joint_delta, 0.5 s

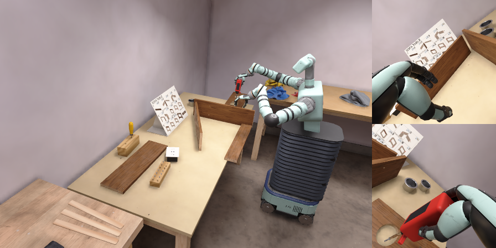R joints 74 63 -35 98 86 -90 73, 639 -231 999, 12 13 -98, 99 2 12, 38, tips 12 16 105, 17 67 106, 4 65 106. L joints 62 71 -27 130 87 -107 107, 526 222 994, 20 -13 -97, -97 -15 -18, 48, tips 13 -9 104, 18 -70 105, 3 -70 106. Torso joints 168. Base. Camera 228 2052 1787, 33 -82 -47, -92 -39 4

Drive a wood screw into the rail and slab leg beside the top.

R355548587577493663463485t502525493i501497500m500484496 L429534523518541548668500t501500500i500500500m500500500 B500500500
